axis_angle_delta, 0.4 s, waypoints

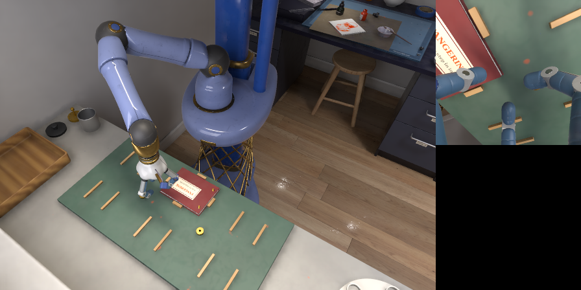R 462 -56 68, 1 1 -100, 35 -94 -1, 46, tips 0 -37 140, 25 14 133, -24 14 133. Base. Camera 965 325 949, -63 -21 -75, -33 95 0

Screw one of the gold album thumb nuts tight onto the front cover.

position: 1.5 -3.5 -0.6; rotation: -0.01 -0.01 1.00 51.7; gripper: 3.2; thumb: 0.0 0.7 -0.3; index: -0.9 -0.5 -0.4; middle: 0.8 -0.5 -0.4
base: 0.0 0.0 0.0
